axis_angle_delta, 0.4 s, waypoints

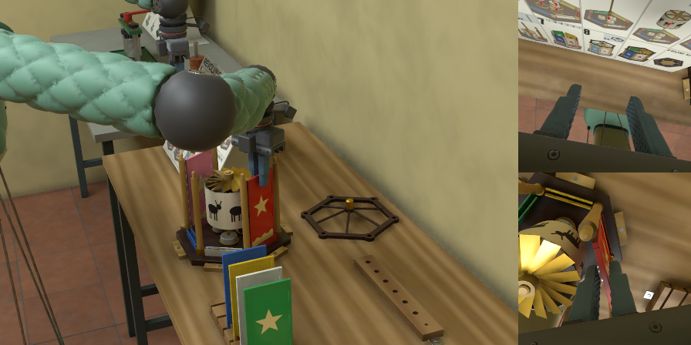R 666 -226 184, 0 0 -100, 51 -86 0, 12. L 607 224 272, 0 0 -100, 0 -100 0, 50. Base. Camera 192 -1670 920, 28 86 -43, 94 -33 -4

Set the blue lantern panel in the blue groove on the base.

right position: -0.3 -0.9 5.0; rotation: 0.84 -0.52 -0.11 0.4
left position: -0.1 -0.1 0.0; rotation: 0.51 -0.48 0.72 0.3
base: 0.0 0.0 0.0
